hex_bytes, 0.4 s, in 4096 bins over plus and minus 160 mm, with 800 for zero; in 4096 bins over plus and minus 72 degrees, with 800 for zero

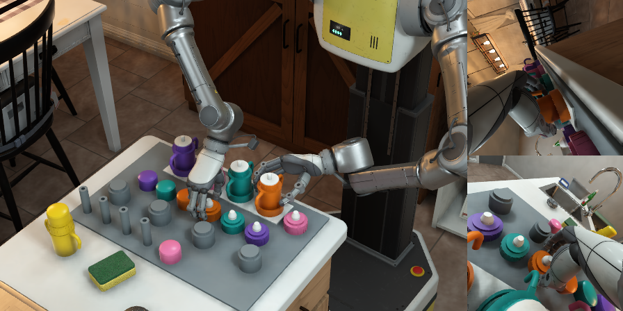R -102 1331 1438, 0 100 0, -56 0 -83, 49, tips 13 18 134, 25 84 135, 5 83 135, -11 44 68. L 56 1313 1460, -68 32 -65, 69 0 -72, 68, tips 12 -9 134, 25 -93 135, 6 -94 135, -11 -94 131. Base. Camera 1366, -2 63 78, 100 3 0

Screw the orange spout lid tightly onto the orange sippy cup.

8197EB4CE7FF8007E5ABB7EB78585A80982B81880882181F80080D7CD7FB801816800800800573800800800800800800800800800800800800800800800
